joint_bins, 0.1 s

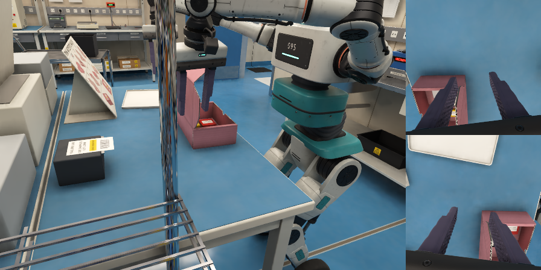R joints 111 33 -99 63 -65 94 -52, 567 -211 181, 0 21 -98, -99 11 3, 56. L joints 122 31 -119 65 -50 85 -55, 563 205 181, 0 -21 -98, 99 13 -3, 56. Torso joints 308. Base. Camera 746 837 431, -28 -85 -45, -95 30 3

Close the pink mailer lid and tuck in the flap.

128 127 128 127 128 128 128 111 128 128 128 128 128 128 128 112 128 128 128 128
